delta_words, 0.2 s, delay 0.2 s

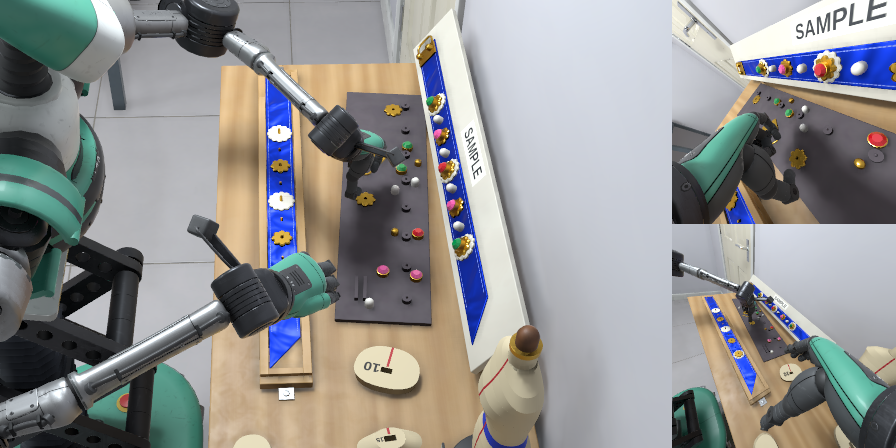R -51 1027 873, -23 91 35, 77 -6 64, 96, tips 15 -12 123, 21 106 124, 4 106 125, -13 107 122, -28 104 102. L 81 1258 1331, 0 100 0, -46 0 -89, 32, tips 15 -14 109, 15 -79 110, 6 -43 74, -10 -40 66, -22 -39 59. Base. Camera 1305, 2 71 70, 100 -2 0

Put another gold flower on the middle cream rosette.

R right 0t500500500 L down 16 tipaway 0 close 3t501497499i501502499m500500500r500500500l500500500 B500500500
